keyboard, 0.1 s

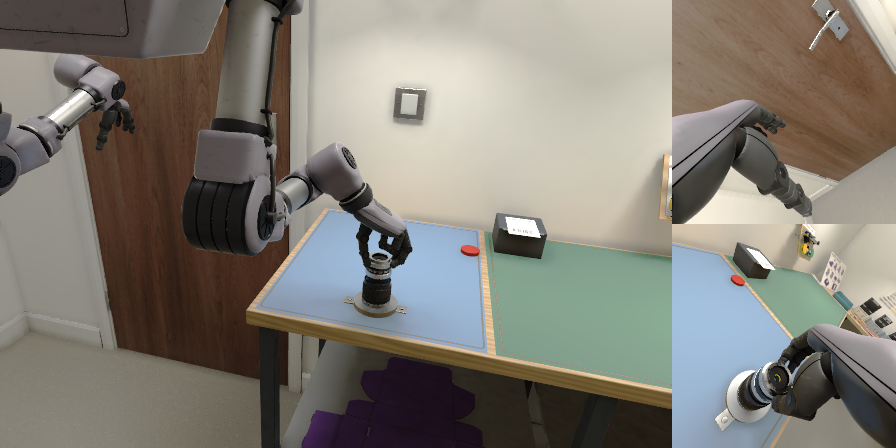R 111 431 818, 1 100 -1, 99 -1 10, 39, tips 9 19 124, 23 75 126, 5 70 125, -12 43 56, -28 40 51. L -550 293 1165, -25 94 23, -23 18 -96, 96, tips 15 12 123, 26 -105 124, 5 -106 125, -16 -106 122, -40 -102 103. Base. Camera 544, 2 40 92, 100 -5 0

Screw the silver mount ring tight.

R> thumb -2 -3 0 index 0 2 0 middle 0 2 0
